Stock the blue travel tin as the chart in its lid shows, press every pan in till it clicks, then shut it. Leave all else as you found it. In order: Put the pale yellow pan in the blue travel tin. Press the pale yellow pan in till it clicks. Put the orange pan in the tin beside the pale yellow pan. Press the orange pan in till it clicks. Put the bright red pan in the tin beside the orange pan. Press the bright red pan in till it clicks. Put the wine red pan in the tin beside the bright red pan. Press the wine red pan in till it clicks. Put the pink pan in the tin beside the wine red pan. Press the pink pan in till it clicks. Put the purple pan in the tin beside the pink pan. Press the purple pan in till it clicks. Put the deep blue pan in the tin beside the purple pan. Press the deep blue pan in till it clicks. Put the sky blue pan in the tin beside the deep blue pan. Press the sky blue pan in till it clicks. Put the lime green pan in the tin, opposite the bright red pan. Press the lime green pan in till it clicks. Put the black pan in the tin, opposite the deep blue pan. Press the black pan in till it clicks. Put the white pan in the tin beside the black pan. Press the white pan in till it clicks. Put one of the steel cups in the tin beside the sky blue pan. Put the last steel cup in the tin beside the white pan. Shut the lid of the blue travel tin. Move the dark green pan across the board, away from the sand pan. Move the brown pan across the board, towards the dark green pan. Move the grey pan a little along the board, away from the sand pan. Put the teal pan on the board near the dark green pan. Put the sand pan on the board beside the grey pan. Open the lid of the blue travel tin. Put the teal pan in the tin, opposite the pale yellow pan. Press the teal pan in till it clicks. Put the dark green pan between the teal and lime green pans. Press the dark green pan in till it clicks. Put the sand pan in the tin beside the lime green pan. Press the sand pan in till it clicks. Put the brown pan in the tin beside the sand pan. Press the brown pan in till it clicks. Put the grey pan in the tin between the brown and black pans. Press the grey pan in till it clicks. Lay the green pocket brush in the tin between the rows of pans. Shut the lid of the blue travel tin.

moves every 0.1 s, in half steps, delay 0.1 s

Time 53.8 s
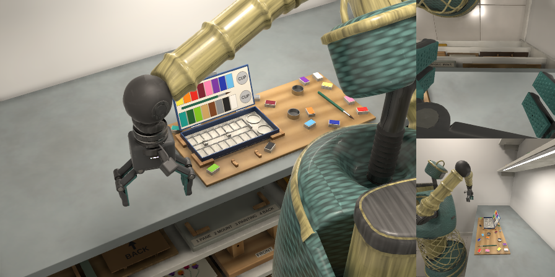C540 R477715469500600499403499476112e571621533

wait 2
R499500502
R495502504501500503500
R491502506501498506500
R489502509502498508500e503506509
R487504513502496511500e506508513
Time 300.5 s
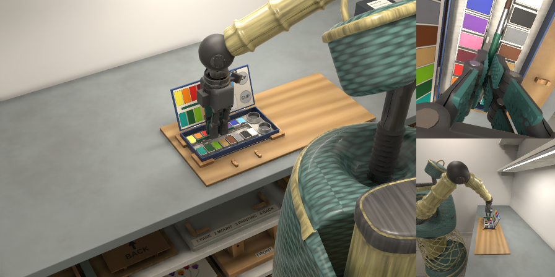C540 R509751561500600500549499413007e611632562

R501510498502500501500
R500506500
R500504500
hold
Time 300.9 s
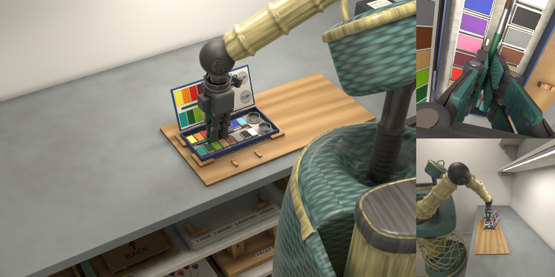C540 R509752561500600500549500413007e611632562

hold
R500500500500500500510
R500500500500500500508
hold
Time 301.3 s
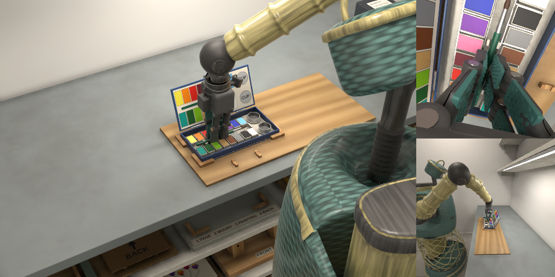C540 R509752561500600500549500413015e611632562

hold
hold
hold
R500496500
R500486500
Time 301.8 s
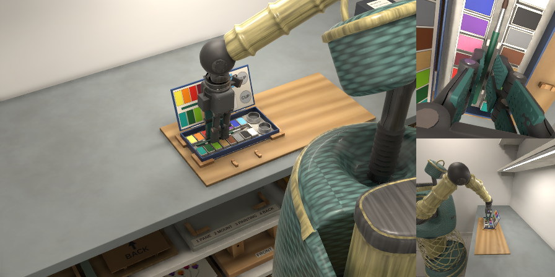C540 R509752561500600500549500413015e611632562

R498470499
R498456499500502500500
R500446500500514500500e515478484
R500446500500528500500e513472477
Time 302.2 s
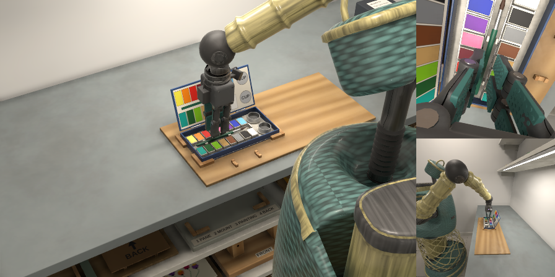C540 R509743561500600500545500411015e614628560

R500450500500534500500e506468473
R500454500500536500533e503466471
R500458500500538500500e501468469
R500462500500538500500
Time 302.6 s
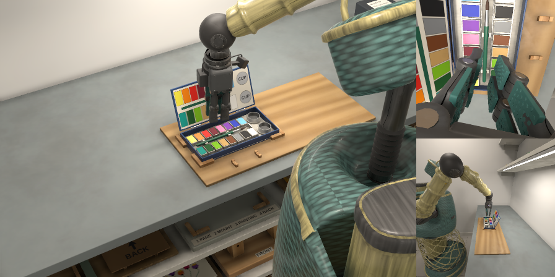C540 R509732561500600500516500401048e615621553

R499462502500538500500
R499462502500536500500
R499464502500536500500
R499466504500536500500
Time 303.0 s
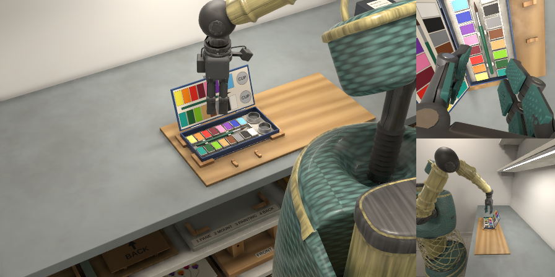C540 R509725561500600500491500400048e615615546

R499468509500536500500e500482478
R499470512500536500500
R499474512500532500500
R499476512500528500500
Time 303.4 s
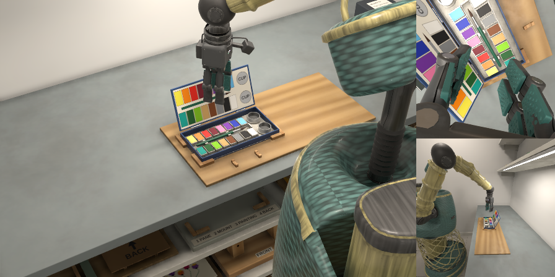C540 R509718563500600500463500407048e615610541

R498480513500526500500
R498484518500526500500
R500486519500526500500
R498486521500524500500
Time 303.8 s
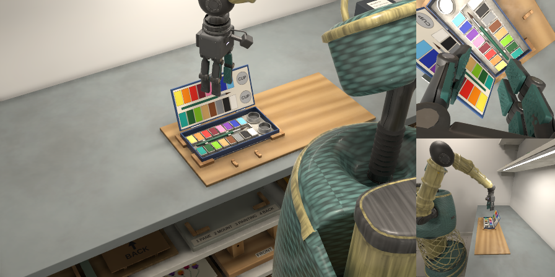C540 R508715567500600500447500415048e614608537

R497490522500526500500
R498496528500528500500
R498498532500530500500e487500498
R497498537500532500500e484502499
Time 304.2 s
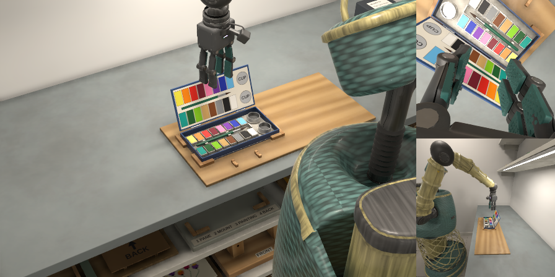C540 R508714572500600500431500428048e611607536

R497502541502536501500e481502497
R496506543503534499500
R498510539501528498500
R499514531500520500500
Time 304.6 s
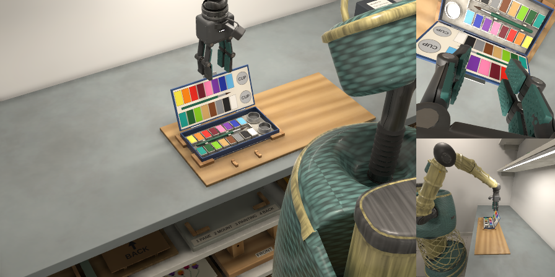C540 R507715581500600500415500447048e606608536

R499510516
R499502504502504501500
hold
R500500500500500500500
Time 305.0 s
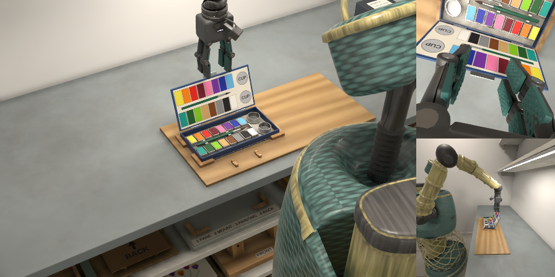C540 R507716584500600500413500451048e605608536

R500504500
R498512499
R498522496
R497526498
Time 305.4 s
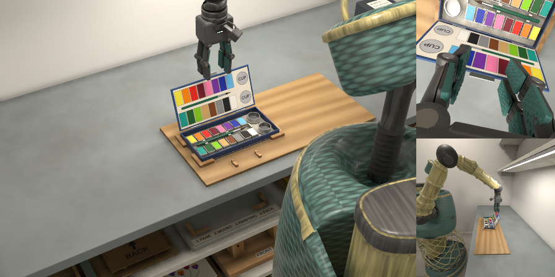C540 R507719583500600500413500451048e604609537

R498522499
R500514500
R500506500
hold
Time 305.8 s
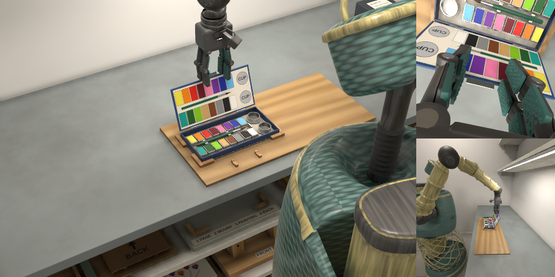C540 R507722583500600500413500451048e603610538

R500500500500500500489
hold
hold
hold
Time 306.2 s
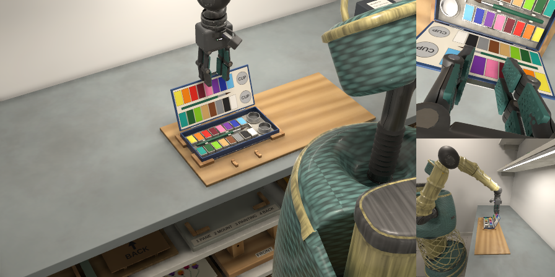C540 R507722584500600500413500451040e603610538

hold
R500500500500500500497
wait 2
R504496491
R510492481
R515490469e520486487
R520490463
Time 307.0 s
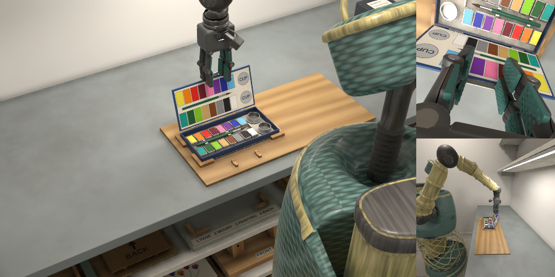C540 R509721580500600500413500451040e606608535

R525492454
R529496449
R528502447
R527508448
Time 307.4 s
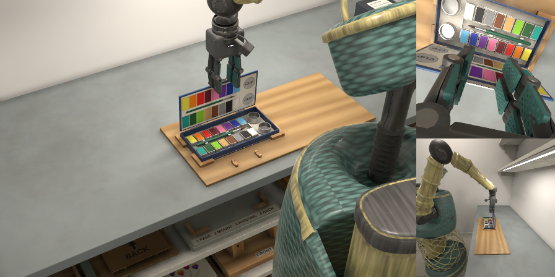C540 R515720569500600500413500451040e611603529

R527516448e518484481
R526520450e517488485
R525526454
R524532456
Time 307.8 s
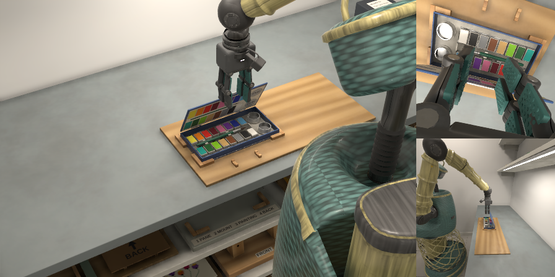C540 R521725559500600500413500451040e614600525

R522538459
R520540463
R517544468
R513544473
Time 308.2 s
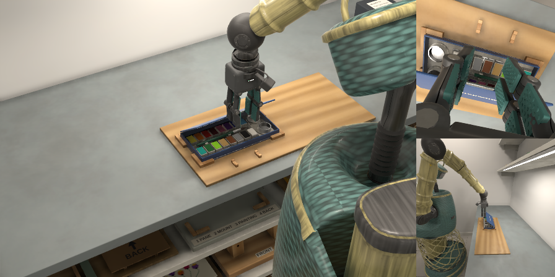C540 R526735550500600500413500451040e613599523

R510544478
R507542483e482508509
R506538487
R504532491500500500506
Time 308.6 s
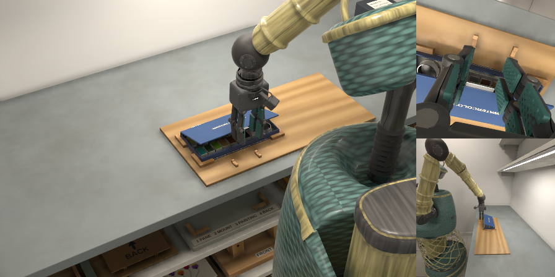C540 R528743547500600500413500451040e608600524

R502528494
R501524496
R499518497
R499514497
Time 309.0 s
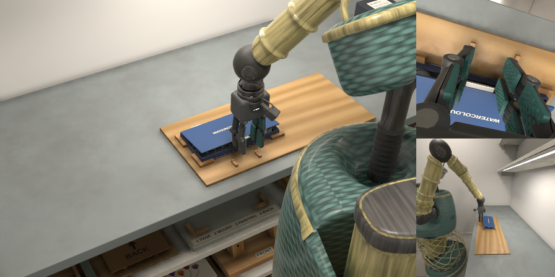C540 R528749546500600500413500451040e605601524

R498510499
R498506499
R498504499
hold
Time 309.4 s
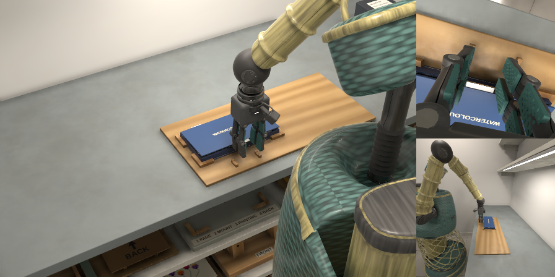C540 R528750546500600500413500451040e603602525

R498502499
R498502499
R498502499
hold
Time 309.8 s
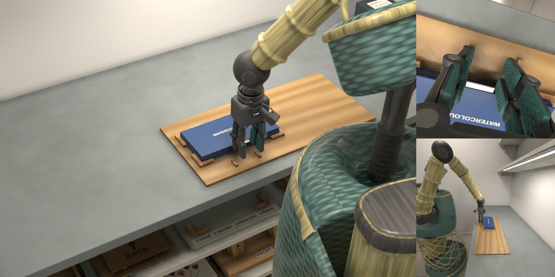C540 R528751546500600500413500451039e603602525

R498502499
hold
R498502499
hold
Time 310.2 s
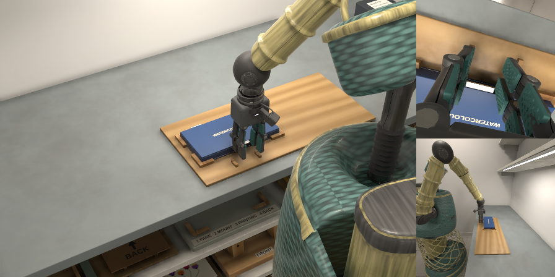C540 R528752546500600501413500451039e602602525

R498502499
hold
hold
R500500500
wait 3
R500500500500500500510
R500500500500500500507
hold
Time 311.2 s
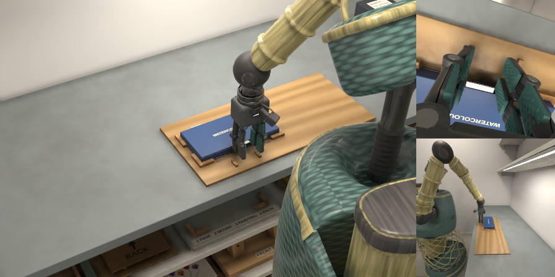C540 R528752546500600501413500451050e602602525

hold
hold
hold
R498490499
R498480499
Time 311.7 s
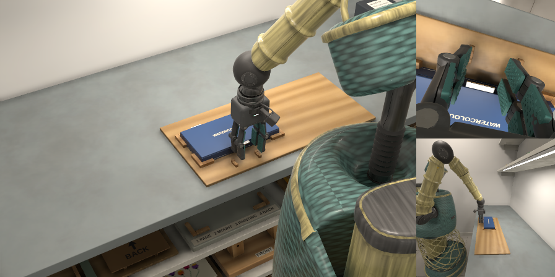C540 R528751546500600500413500451047e603602525

R500462500
R499446502498500499533
R496434507
R495432511500500500540
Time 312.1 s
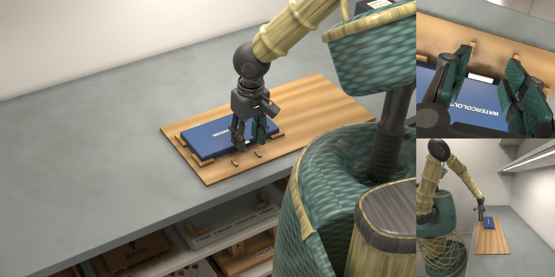C540 R528742546500600500413500451056e610599522

R493438514500500500540e537492495
R492446519500500500522
R491462521
R492474516
